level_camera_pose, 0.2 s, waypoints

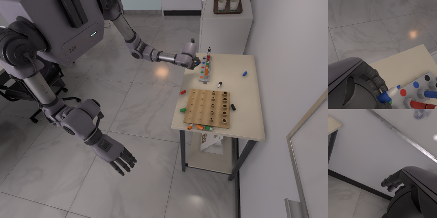R -236 641 295, 0 100 0, 88 0 -47, 96, tips 15 -12 123, 26 105 124, 5 106 125, -16 106 122, -40 102 103. L 157 739 993, 72 61 32, 69 -63 -36, 14, tips 15 -34 124, 22 -64 125, 5 -61 125, -12 -42 56, -28 -40 51. Base. Camera 849, -8 77 63, 100 10 0
R441660324500600500588500453096t500500500i500500500m500500500r500500500l500500500 L539685498572561532569437464014t500500500i500500500m500500500r500500500l500500500 B500500500

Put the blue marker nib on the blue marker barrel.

L542681509586546524549445432000t501488496i499505498m500505498
